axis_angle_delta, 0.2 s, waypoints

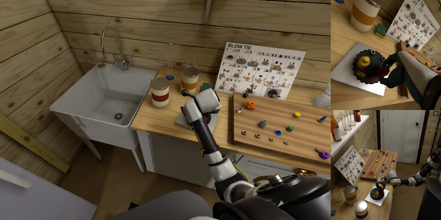R 431 -385 985, -1 0 -100, 56 -83 0, 33, tips 16 22 124, 24 71 126, 6 70 125, -10 43 56, -22 41 51. Base. Head -21 48. Camera 65 -31 1548, 62 -24 -75, -36 -93 0

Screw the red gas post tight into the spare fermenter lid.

position: 0.0 0.0 0.0; rotation: 0.00 -0.02 1.00 29.0; gripper: 3.7; thumb: -0.1 -0.1 0.0; index: 0.0 0.2 0.0; middle: 0.0 0.3 0.0; ring: 0.0 -0.2 0.6; little: 0.1 -0.2 0.6
base: 0.0 0.0 0.0
